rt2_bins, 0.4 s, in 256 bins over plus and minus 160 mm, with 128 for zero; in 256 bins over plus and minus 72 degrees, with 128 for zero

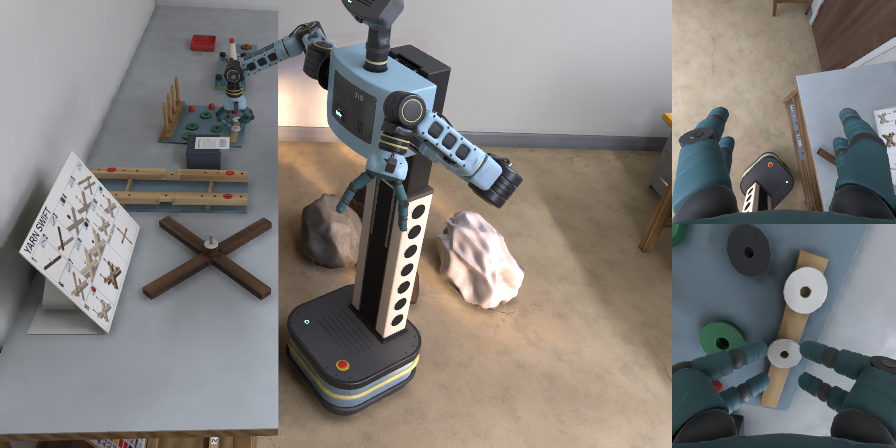R 168 -632 23, 0 0 -100, -95 32 0, 27, tips 19 -22 109, 19 21 109, -19 22 109, -19 -22 110. L 401 469 436, 42 24 -88, 73 -67 16, 112, tips 19 66 131, 19 -66 131, -19 -66 131, -19 66 131. Base. Camera 1076 1237 1196, -48 -63 -61, -83 56 7

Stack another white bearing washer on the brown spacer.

0 128 128 121 128 128 128 193 128 128 128 128 128 128 128 128 128 128 128 128 128 128 128 128 128 128 0 128 128 128 128 128 128 128 128 128 128 128 128 128 128 128
